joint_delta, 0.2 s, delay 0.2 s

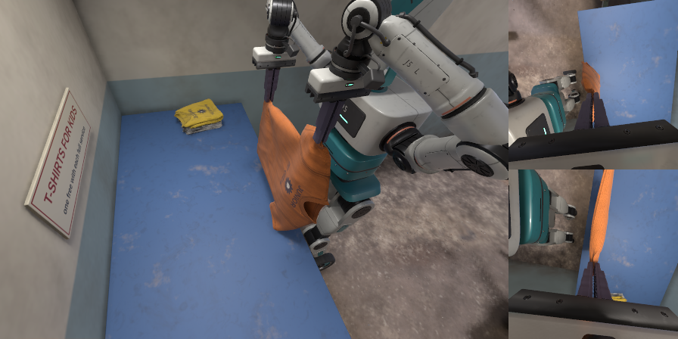R joints 135 35 -98 102 -50 100 -22, 362 -133 403, 0 0 -100, 100 1 0, 4. L joints 146 36 -103 90 136 -111 -31, 356 179 488, 0 1 -100, 100 1 0, 5. Torso joints 387. Base. Camera 678 531 858, -26 -60 -76, -94 32 8

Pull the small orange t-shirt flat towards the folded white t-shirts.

R523578506547513539487496 L516447518500545520556501 B500500500
